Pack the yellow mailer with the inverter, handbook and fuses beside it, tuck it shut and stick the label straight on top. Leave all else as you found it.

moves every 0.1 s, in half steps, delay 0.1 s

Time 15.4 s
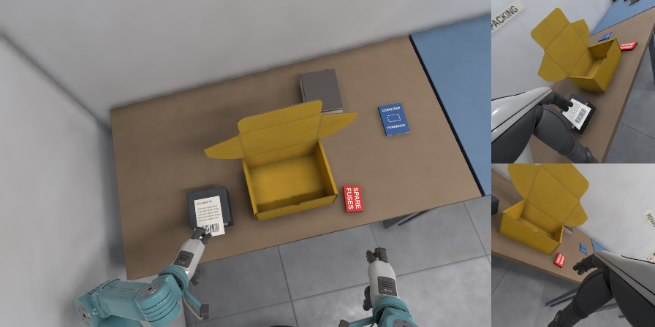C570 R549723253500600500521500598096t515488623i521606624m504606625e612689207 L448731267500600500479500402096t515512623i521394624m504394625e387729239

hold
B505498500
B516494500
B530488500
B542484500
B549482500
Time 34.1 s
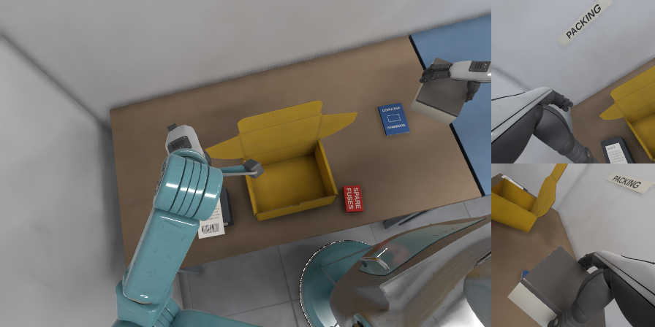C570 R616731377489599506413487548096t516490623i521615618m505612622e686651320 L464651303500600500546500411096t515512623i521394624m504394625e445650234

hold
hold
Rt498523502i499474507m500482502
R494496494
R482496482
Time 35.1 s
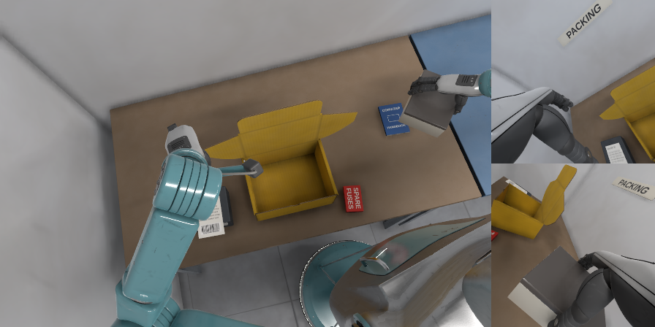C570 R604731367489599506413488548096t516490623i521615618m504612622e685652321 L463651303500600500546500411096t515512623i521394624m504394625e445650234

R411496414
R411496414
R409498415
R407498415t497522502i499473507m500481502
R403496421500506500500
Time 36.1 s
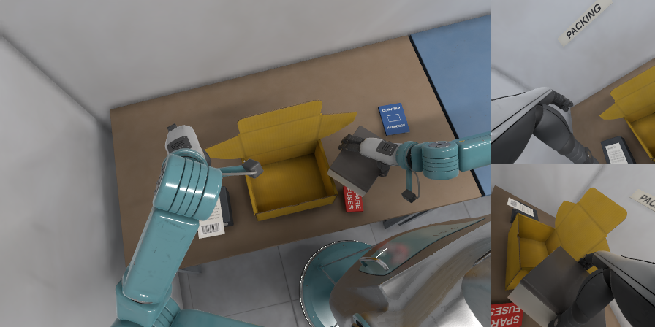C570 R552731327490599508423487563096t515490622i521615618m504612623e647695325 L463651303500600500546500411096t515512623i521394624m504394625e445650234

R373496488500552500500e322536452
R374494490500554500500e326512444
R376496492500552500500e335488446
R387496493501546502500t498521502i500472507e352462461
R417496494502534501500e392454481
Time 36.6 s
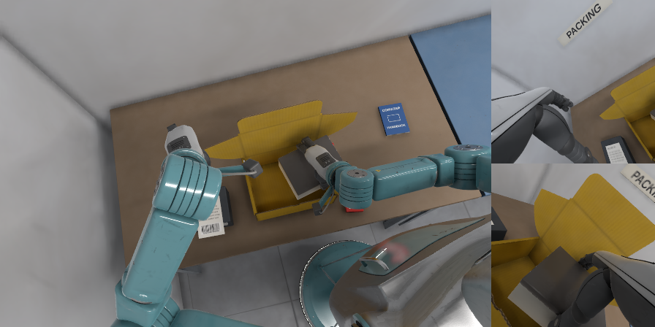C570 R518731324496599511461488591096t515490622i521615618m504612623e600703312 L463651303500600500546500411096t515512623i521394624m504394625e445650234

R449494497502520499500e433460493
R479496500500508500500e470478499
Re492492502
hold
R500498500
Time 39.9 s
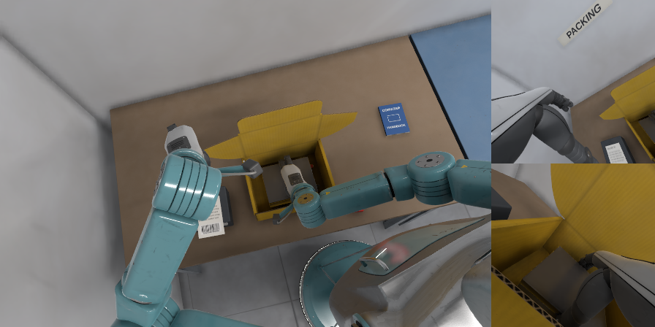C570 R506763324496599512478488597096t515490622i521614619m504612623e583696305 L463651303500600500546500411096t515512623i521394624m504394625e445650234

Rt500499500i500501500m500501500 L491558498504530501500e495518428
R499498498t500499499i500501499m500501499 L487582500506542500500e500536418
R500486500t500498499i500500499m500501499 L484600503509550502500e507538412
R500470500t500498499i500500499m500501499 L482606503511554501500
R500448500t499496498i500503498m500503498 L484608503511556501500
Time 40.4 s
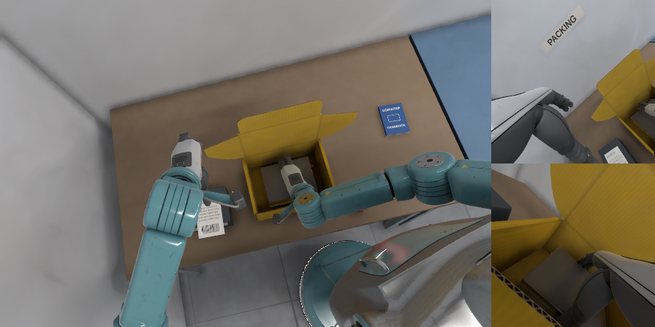C570 R506762324496599512478488597096t516488622i521617617m504614622e583696305 L461669303500600504518504402096t515512623i521394624m504394625e445656216

R501430498t498492496i500505497m500505496 L484610503509556502500
R500422500t497491496i500503499 L482610503509556503500
R501424502i500500501m500502498e496476537 L480610504509556503500
R500438500t499496498i500497502e492470536 L482610503509556503500
R500458500t502498499e492478523 L482608503509556503500
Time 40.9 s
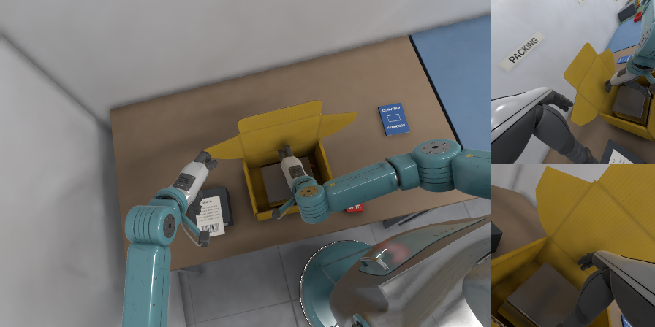C570 R506744324496599512478488597096t513478617i521621615m504619618e584693313 L456698304503599512467512407096t515512623i521394624m504394625e448662206

R500478500 L484602503509554503500
L486594502509548502500
L490568503505536503500
L492542502503522503500
L496520501503510503500
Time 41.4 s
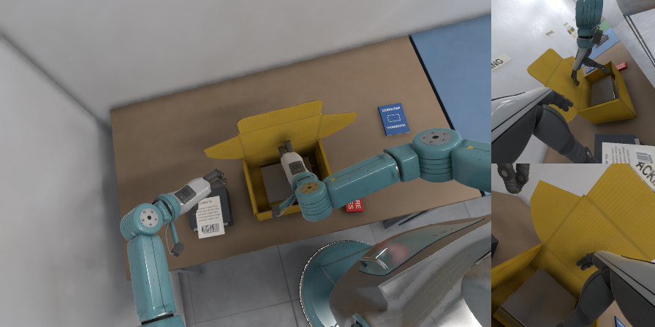C570 R506739324496599512478488597096t515476616i521618617m504619618e584690316 L452724305509598517430518431096t515512623i521394624m504394625e452677216

L500506500501504502500
hold
hold
R510494499t500501501i500498502m500497502
R527490500t500508505i500493505m500491506
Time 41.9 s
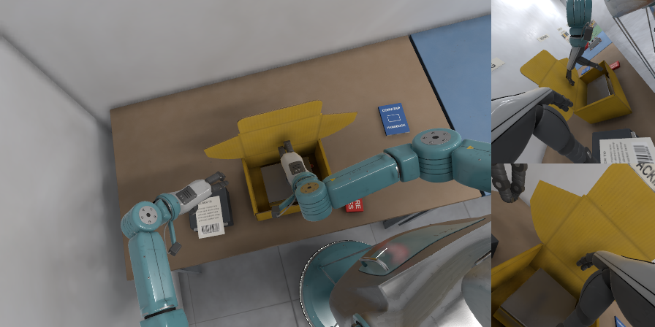C570 R506739324496599512478488597096t515476616i521618617m504619618e583690316 L452726305509598518426518435096t515512623i521394624m504394625e453678218

R559494503t500512507i500488507m500487507
R587500505i500487507m500487505
R607502503t500508503i500487504m500488502e589516540
R614500503t500506502i500496502m500496501e596510540
R616502504i500498500m500496500e600508534
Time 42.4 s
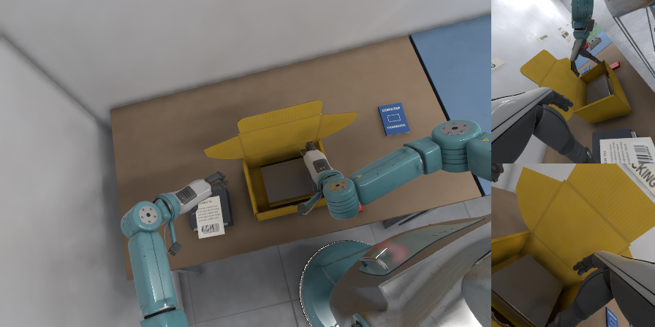C570 R524737324496599512478487597096t515488623i521603625m504603625e599694323 L452726305508598518426518435096t515512623i521394624m504394625e453678218

R616506509499496498500t500502501i500498500e607502530
R613510522499486498500i500496500e621486534
R607518536499474496500t500502500i500503499e634466537
R595528553498460494500t500510502i500502499m500497500e640442535
R582532565498450494500t500502500i500506498m500500501e636426528
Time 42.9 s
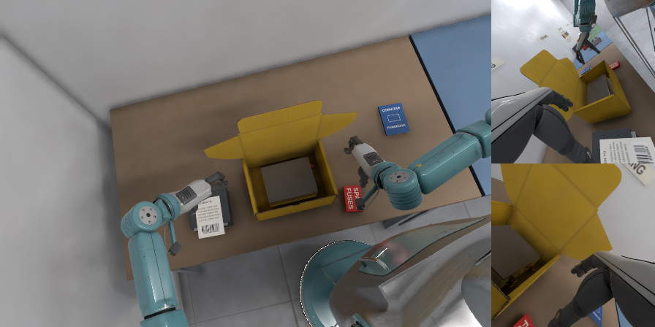C570 R554739329495599511468488594091t515492624i521596627m504600625e630691332 L452726305508598518426518435096t515512623i521394624m504394625e453678218

R568536573496444495500t500503501i500504499m500499501e620420518
R558538574496440495500t500511501i500499500m500496500e595422511
R552538576497438497500t500498500i500502499m500500499
R550538575495440497500t500504501i500501500m500499500
R550538575494440495500t500493499i500503499m500503500
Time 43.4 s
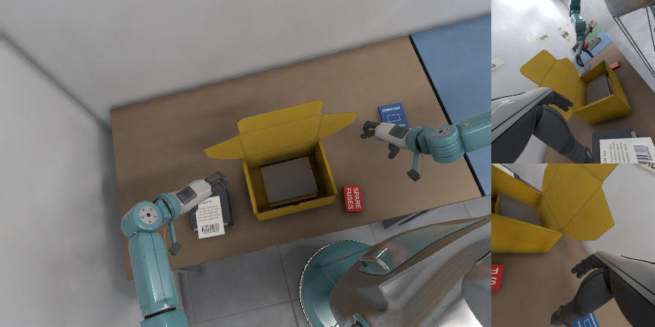C570 R572749347496600507425493565079t515502626i521596627m504596625e659672337 L452726305508598518426518435096t515512623i521394624m504394625e453678218

R547536571497440497500t500496499
R541532567498446499500
R536526562498452499500
R539524566499454498500e410454540
R544530568499450496500e421504522
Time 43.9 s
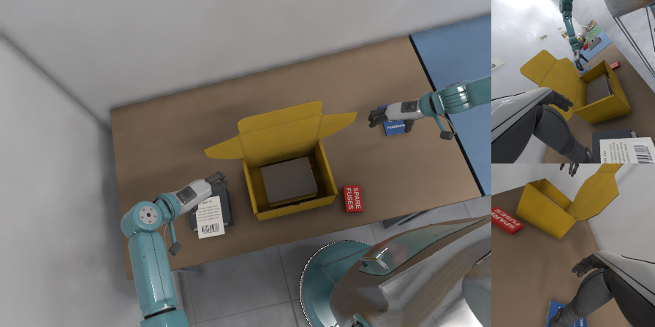C570 R584759365497600502402496520089t515495625i521599626m504599625e651655346 L452726305508598518426518435096t515512623i521394624m504394625e453678218

R542538554496454495500e440536503
R528536529498472494500e466548498
R509528510e488536493
R500514500500498500500e497522497
R500504500500500500500
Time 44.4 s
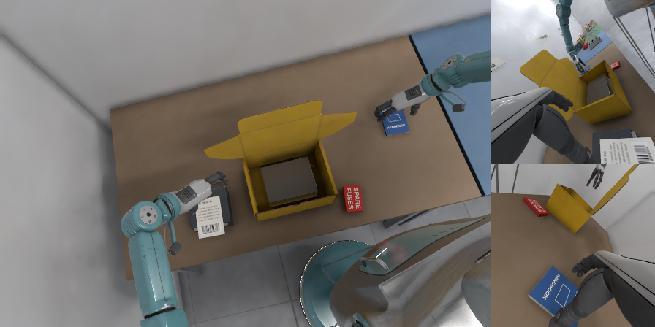C570 R592767377499600500401499489090t515494625i521599626m504599625e638662348 L452726305508598518426518435096t515512623i521394624m504394625e453678218

hold
hold
hold
R501504502500498500500
R501508504
R501510502500498500500e501516496
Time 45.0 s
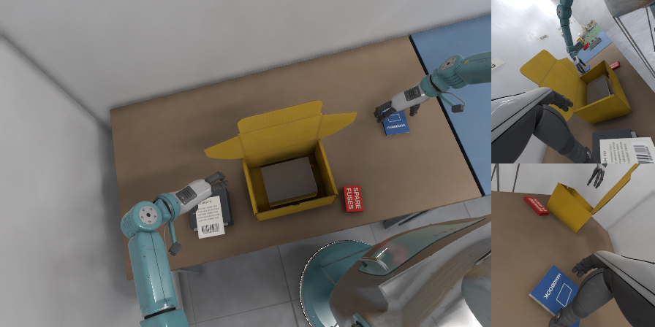C570 R593768377499600500401499488090t515494625i521599626m504599625e637663347 L452726305508598518426518435096t515512623i521394624m504394625e453678218

R502510501500498500500e505516494
R502512501e500516494
R500512500e498516494
R498512499e498514494
R500512500e500514494
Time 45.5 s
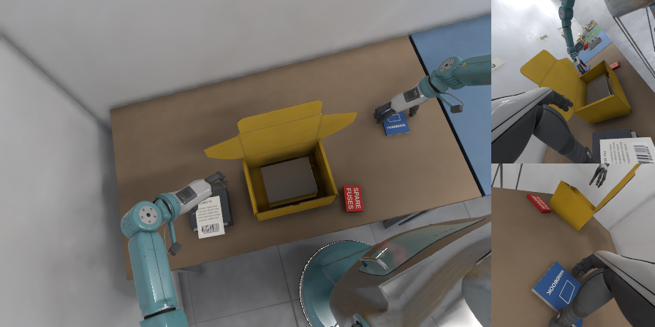C570 R593771377499600500401499487090t515494625i521599626m504599625e637667346 L452726305508598518426518435096t515512623i521394624m504394625e453678218

R500508500e501512496
R500500500t501499500i500501500
Rt500504501i500498500m500499500
Rt501510502i500494501m500497500
Rt500513502i500492501m500495500
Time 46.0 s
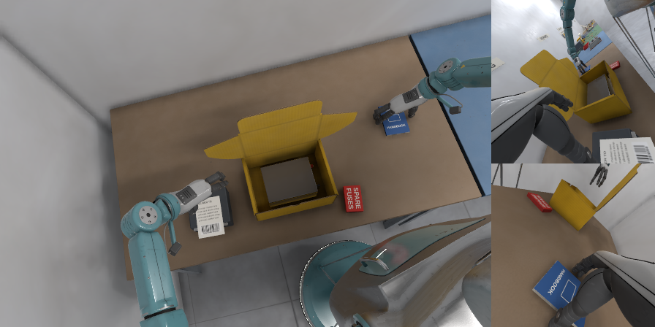C570 R593772377499600500401499487090t515494625i521599626m504599625e637669345 L452726305508598518426518435096t515512623i521394624m504394625e453678218

Ri500494501
Rt500508500
Ri500498500m500498500
R500504500m500498500
R499506498t500505500i500498500m500498500
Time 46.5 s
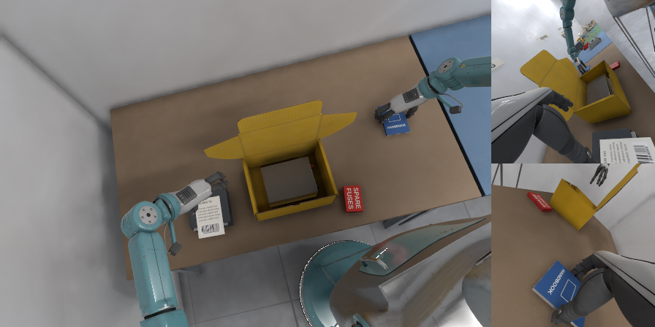C570 R593772378500600500401500487074t515504626i521591627m504594625e637668346 L452726305508598518426518435096t515512623i521394624m504394625e453678218

R499506498t500506500i500497500m500497500
hold
Rt500507500
Rt500508500i500496500m500498500
hold
Rt500508500
Rt500509500i500496500m500497500
R499504498
Ri500495500
Rt500509500m500497500
Rt500510500
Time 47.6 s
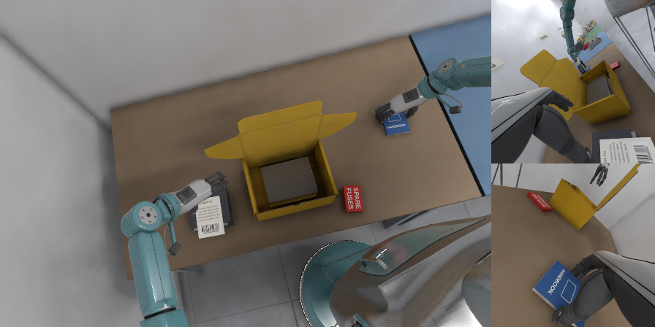C570 R593772378500600500401500487071t515504625i521590626m504590625e637669345 L452726305508598518426518435096t515512623i521394624m504394625e453678218

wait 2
R499486498e519492501
R499468496e532476503
R493444490t501510500i500494500m500496500e542452506
R483428472500498500500e544438508
R466428443500496500500e543438504
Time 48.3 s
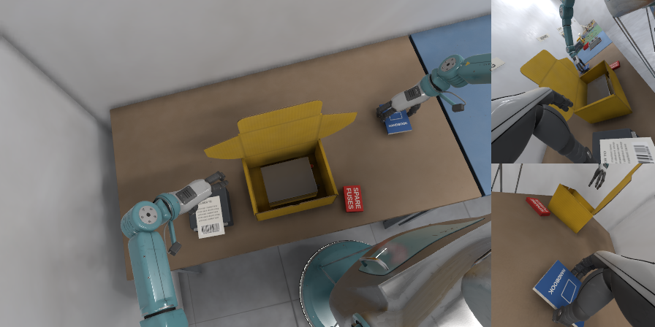C570 R592765376499600500401499487070t515505625i521590626m504590625e643663346 L452726305508598518426518435096t515512623i521394624m504394625e453678218

R452436418500494500500e530444503
R445440408498492501500e507442508
R442442407498492501500e485436511
R437446408498494501500
R433452416498494501500
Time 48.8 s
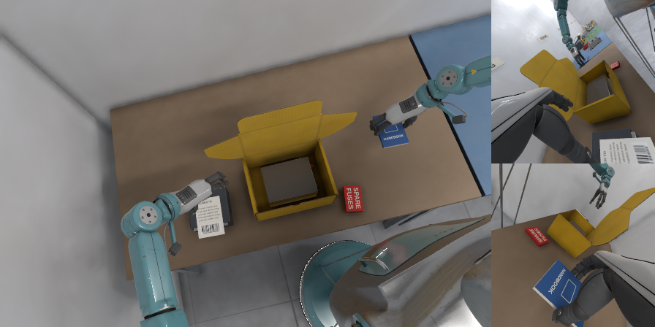C570 R580748356500600500402500482070t515505625i521590626m504590625e648646348 L452726305508598518426518435096t515512623i521394624m504394625e453678218

R447470441
R462484470e466486506 Le498500501
R472492483498498501500
R473494485
R473494485e470490503
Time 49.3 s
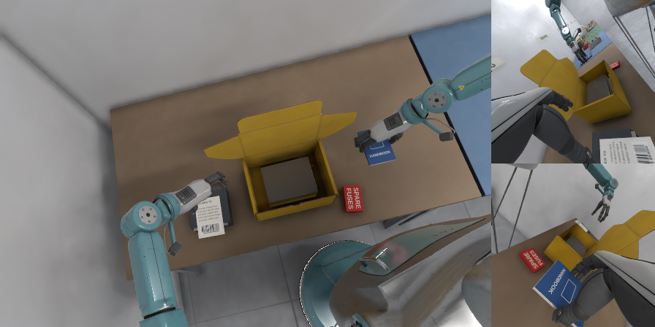C570 R567741343499600500402499479070t515505625i521590626m504590625e636637351 L452726305508598518426518435096t515512623i521394624m504394625e453678218

R471494482498498501500e470492503
R470494478498496501500e467492502
R463494482500498500500e454490501
R450498486502502499500
R440498487e430492496
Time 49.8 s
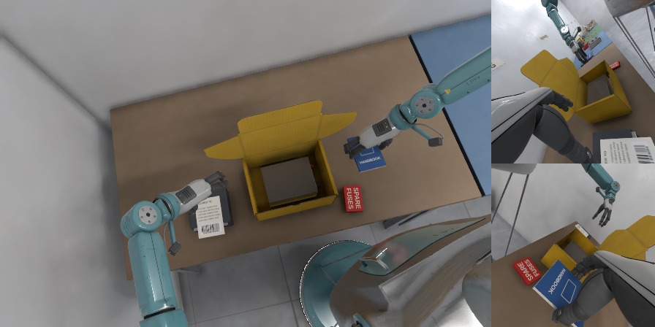C570 R559739338499600499403499477070t515505625i521590626m504590625e626635351 L452726305508598518426518435096t515512623i521394624m504394625e453678218

R435498484e427492493
R418500479e416498486
R396500475e392498474
R383498473e386502463
R378498470e400512459
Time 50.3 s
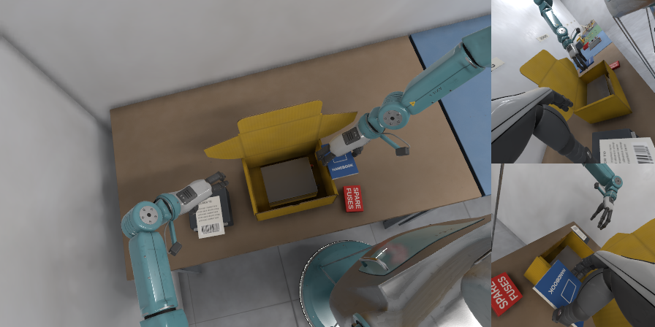C570 R538739333500600500403500478070t515505625i521590626m504590625e603633348 L452726305508598517426518435096t515512623i521394624m504394625e453678218

R384502470e417526460
R392498474e438538467
R416498479e464544479
R446500487t499510500m500496499e481532487
R473500494e498526499
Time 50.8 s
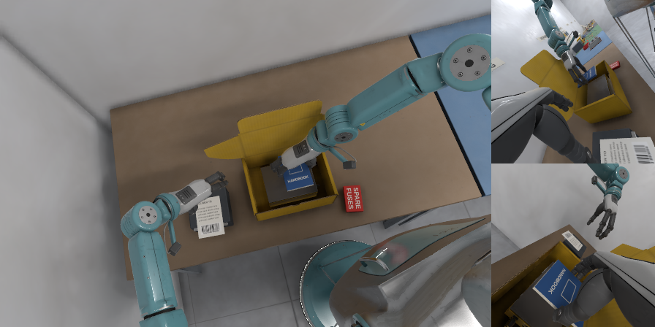C570 R509739326500600499403500478070t515505625i521590626m504590625e584641339 L452726305508598518426518435096t515512623i521394624m504394625e453678218

Re546576521
Re544566520
R501500502e541562519
Re541562519
Re541562519
Re541562519
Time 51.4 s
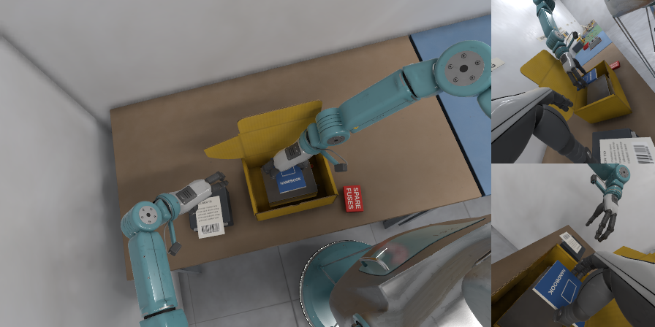C570 R505739325499600499403499478070t515505625i521590626m504590625e583645338 L452726305508598518426518435096t515512623i521394624m504394625e453678218

hold
hold
R498514501
R500528500
R500548500
R500558500e506566494
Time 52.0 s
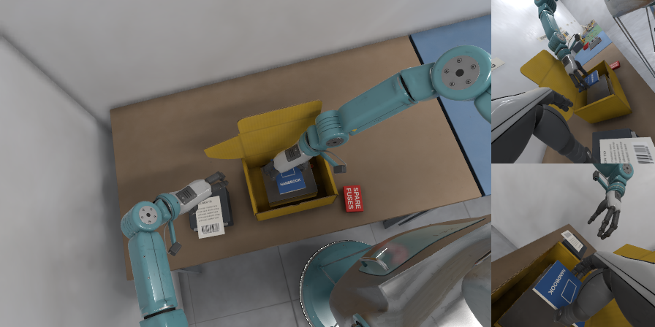C570 R505743325499600500403499478070t515505625i521590626m504590625e583647338 L452726305508598518426518435096t515512623i521394624m504394625e453678218

R500556500e515570493
R501544502e512558492
R500530500t501510500e508540493
R500520500e506526494
Re503514497
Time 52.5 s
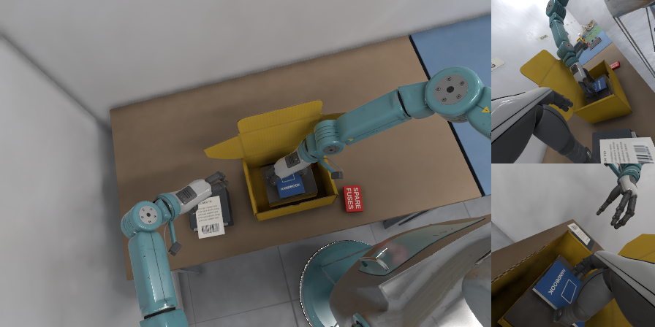C570 R505755325499600499403499478070t515505625i521590626m504590625e585663336 L452726305508598518426518435096t515512623i521394624m504394625e453678218

R500502500
hold
hold
Rt500505500i500497500m500498500 L508500491
Rt499500500i500499500m500499500 L516500478500498500500
Rt500499500i500501500m500501500 L531498459500496500500
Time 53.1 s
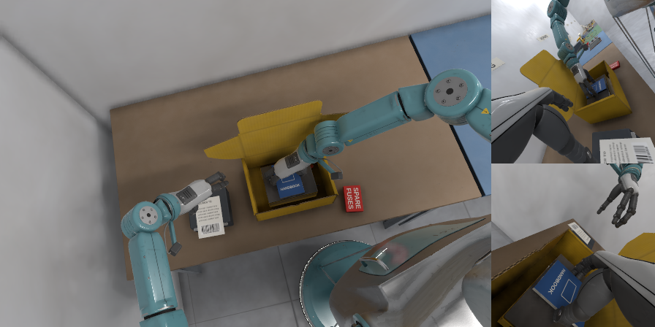C570 R505756325499600500402499478070t515505625i521590626m504590625e586665336 L453726305508598518426518435096t515512623i521394624m504394625e453678217

R500498500t500499500i500502500m500502500 L545496442500494500500
R500486500t500498500i500503500m500503500 L556496429500492500500
R499470498t500497500i500503500m500503500 L560496423500492500500
R499448498t500491500i500509500m500509500e485432511 L559496426500494500500
R502432499t500489499m500511500e477400507 L553496434500494500500
